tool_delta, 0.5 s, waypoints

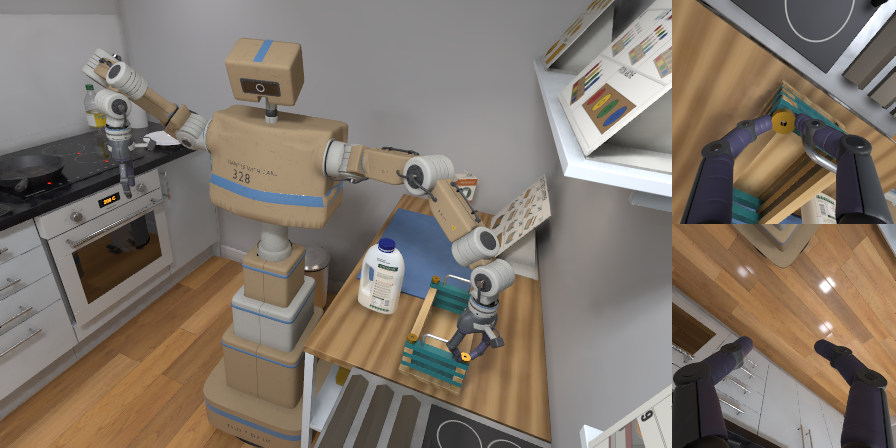R -558 505 1015, 0 100 0, 32 0 -95, 62, tips 0 -40 146, 0 39 147. L 361 708 641, 0 100 0, -97 0 -23, 19, tips 0 18 146, 0 -18 146. Base. Camera 837, 4 50 87, 100 -7 0

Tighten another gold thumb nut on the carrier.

R500500500500500500501t500500500i500501500 L500499499500500495485t500499500i500501500 B500500500
